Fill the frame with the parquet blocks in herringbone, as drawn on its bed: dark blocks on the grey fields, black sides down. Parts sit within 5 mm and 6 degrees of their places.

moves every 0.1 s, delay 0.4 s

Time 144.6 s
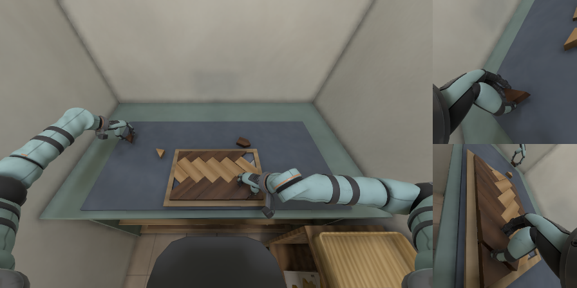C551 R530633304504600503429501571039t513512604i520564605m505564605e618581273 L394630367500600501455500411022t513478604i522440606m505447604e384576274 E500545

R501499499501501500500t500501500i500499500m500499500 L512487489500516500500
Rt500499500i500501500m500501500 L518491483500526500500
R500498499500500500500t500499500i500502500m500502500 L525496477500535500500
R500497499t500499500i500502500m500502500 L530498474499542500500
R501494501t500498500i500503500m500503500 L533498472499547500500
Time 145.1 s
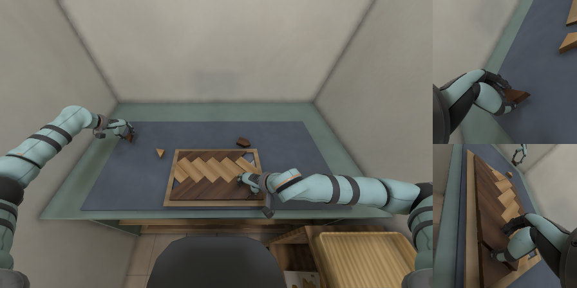C551 R530633304504600503429500571039t513512604i520564605m505564605e618581273 L396627365500600501448500414022t513478604i523440606m505448604e384576274 E500545

R502487508500505500500t500494500i500507500m500507500 L534498470499549499500
R502481516500511500500t500498500i500503500m500503500 L534499469499549499500
R502484528500518501500t500496500i500506500m500506500 L534498470499549500500t500483495i495517495m501502500
R503490539499524501500 L534499470499549500500
R504494547499529501500 L535499471499549500500
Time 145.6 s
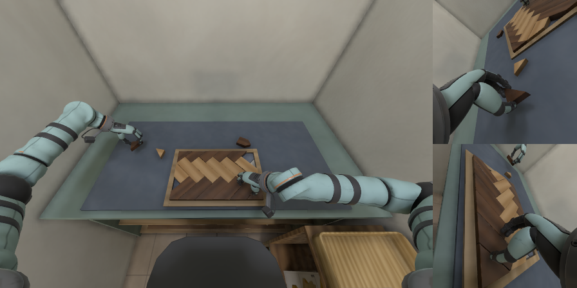C551 R530632305504600504430500572045t513509605i520567605m505567605e618581273 L411626352500600500404500473022t513478604i523440606m505448604e385577275 E500545

R505497552500533501500 L534499470499549500500i496516496
R505499554501534501500 L534499470499549500500
R504500555501534501500e468505523 L534500470499549500500
R504502554501534501500e465503524 L534500470499548501500e518489519
R504502552502533501500 L535501470499549501500t502484495i496517495m501500500e518478523
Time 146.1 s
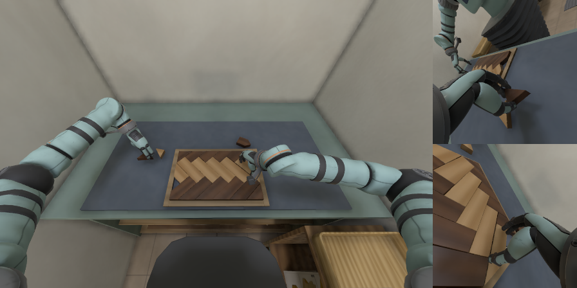C551 R531626325503600500467501594057t513505605i520574605m505574605e611580281 L429626336500600500421500561021t512478604i522440606m505448604e392579283 E500545

R504503545502529501500 L534501469499549500500e522476524
R504503536502523501500 L533501470499547500500t502486496i496516495m501499500e526479523
R503503522502515500500 L529501474499541501500e527484520
R502503511501508499500 L523502478499533501500e524490515
L515501485499521500500t501484495i496518495m501500500e517495509
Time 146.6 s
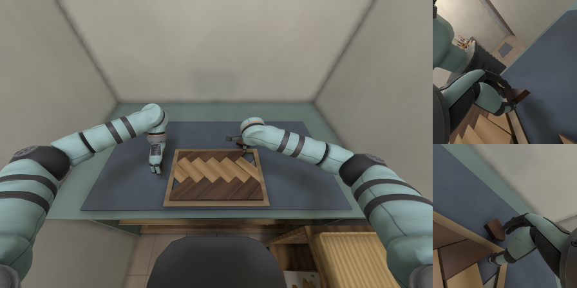C551 R534627354500600499530501595057t513504605i520574605m505574605e593583293 L448627320499600500502500600021t512477604i522439606m505448604e401573292 E500545

R500499500501501500500 L507501492500511500500e510498505
L502500497500505499500
L501499499
hold
hold
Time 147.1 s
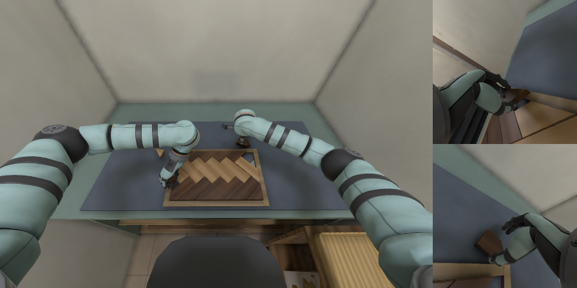C551 R534629364500600500548500588057t513504605i520574605m505574605e583583297 L460629309498600500560501580021t513477604i522439606m505448604e412566301 E500545

R500504500 L501500499500504500500
R500510500500499500500t500503500i500498500m500497500 L501501500499508499500
R500512499t500505500i500496500m500495500 L500503500
R500511499i500496500 L500505499500502500500
R500507499t500504500i500495500m500495500 L500505499
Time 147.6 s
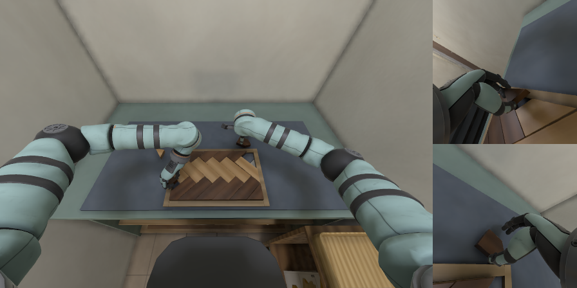C551 R534629364500600500549500587057t513504605i520574605m505574605e583583297 L460629309499600500562501578021t513477604i522439606m505448604e413566301 E500545

R500503499t500504500i500495500m500495500 L501504499
Rt500504500i500495500m500495500 L503503498
Rt500504500i500495500m500495500 L505501498
Rt500499500i500495500m500499500 L504500498499500497500
Rt500503500i500499500m500498500 L501500499498500493500
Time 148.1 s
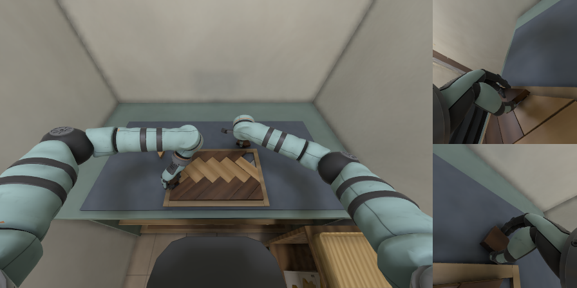C551 R534636364500600500548500588047t513509605i520569605m505569605e582585296 L461632309499600499568501573021t513477604i522439606m505448604e414568301 E500545

Rt500512498i500496499m500495498 L498499500496500489500
R500498499t501521496i499493498m500491497 L496499501495500486500
R500495499t502523495i499490498m500490497 L496499501496500490500
R501490499t502523495i499488498m500488497 L497499500498500496500
R501486499
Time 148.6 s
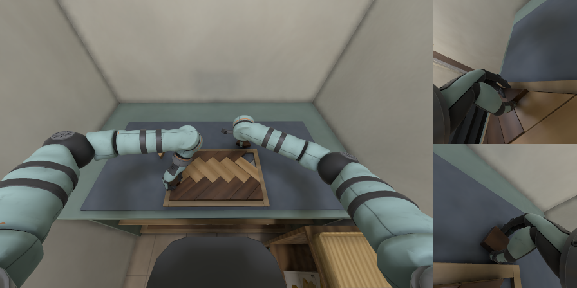C551 R534636364500600500548500588042t513510605i520565606m505565606e582586296 L462633308507600496568498574021t513477604i522439606m505448604e414570300 E500545

R501484499
R500487499
R500492499
L500499499
hold
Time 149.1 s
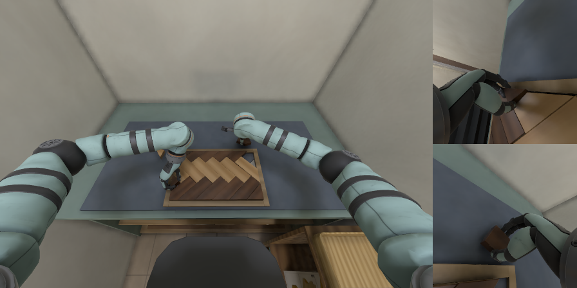C551 R534632364500600500548500588039t513513604i520564605m505564605e582585297 L461633309519598491567494574021t513477604i522439606m505448604e408573296 E500545

hold
R501493495500494500500 Lt501489497i497514497
R502488490500486500500 Lt500496499i499505499
R504491485500477500500 Lt500501500i500499500m500499500
R505496481500469501500e534492486 Lt500501500m500498500
R506498477500463501500e538490483 Lt500502500i499498500m500497500
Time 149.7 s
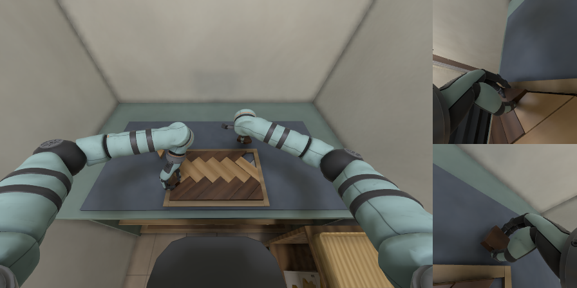C551 R534629364500600500548500588039t513513604i520564605m505564605e583583297 L461633309518598491567494574021t513477604i522439606m505448604e408574296 E500545

R506499475500459500500e538489480 Lt500502500i499498500m500497500
R506501474500458500500 Lt500506500i499496500m500491501
R506501475499459501500 Lt500511500i499491499m500482501
R505502478499464501500 L499497499t500511501i498489499m501479501
R504502483500471501500 L499493500i498494499m501487500
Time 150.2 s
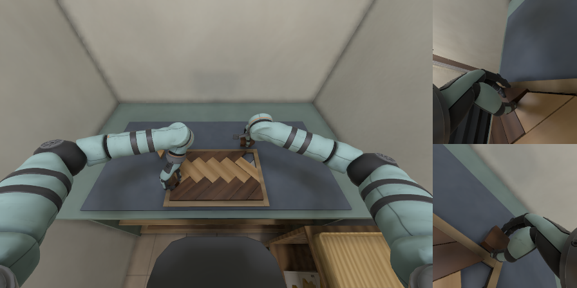C551 R536627356500600500501500600039t513513604i520564605m505564605e599580291 L461633309519598491567494574025t513479604i523436606m505447604e408574296 E500545

R503502489500481500500 L496486505500497500500i499500500m501497500
R502502494500490500500 L491482512501493502500t500503500m500501500
R500501497 L485485522502488504500t500505500i500499500m500499500
R499499498499499500500 L480490530502484505500
L477494536501480506500
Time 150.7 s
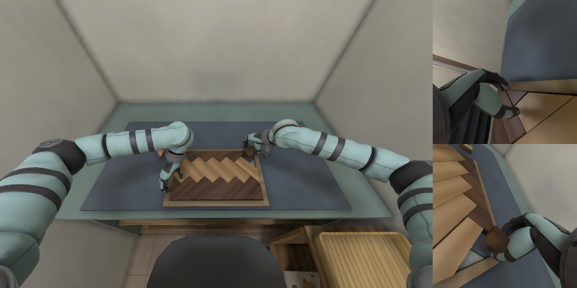C551 R539628344500600500436500577039t513513604i520564605m505564605e613574282 L461632309518598491567494574052t512490604i521425605m505426605e408573297 E500545

L475497540501478506500
L474500542501478507500
L474503540501479507500
L478504535501482506500
L482504528501485505500
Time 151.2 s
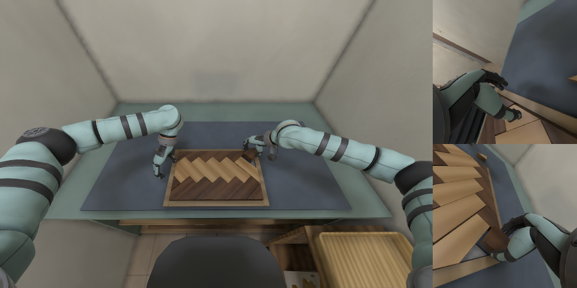C551 R539629343500600500429500570039t513513604i520564605m505564605e613573282 L452626323512599497546497588058t512496605i520425605m506426605e407565298 E500545

L489503517501490504500
L494502508501496503500
L497501502501499501500
hold
L500499499500500500500
